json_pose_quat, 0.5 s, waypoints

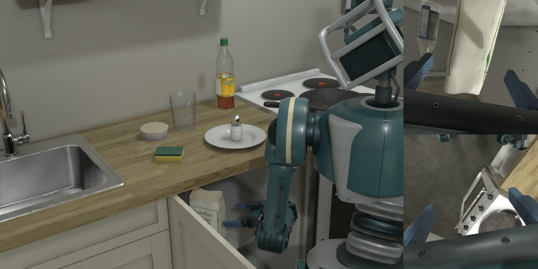R 351 27 777, 0 0 -100, 0 100 0, 110. L 323 438 134, 17 95 -27, -99 17 -1, 110. Camera -1154 118 1108, 88 25 -40, 26 -97 -5
{"right": {"position": [0.351, 0.027, 0.777], "rotation": [0.000, 0.000, 1.000, 0.001], "gripper": 0.110}, "left": {"position": [0.323, 0.438, 0.134], "rotation": [0.463, -0.515, 0.609, 0.386], "gripper": 0.110}}

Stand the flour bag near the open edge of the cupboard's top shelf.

{"done": true}
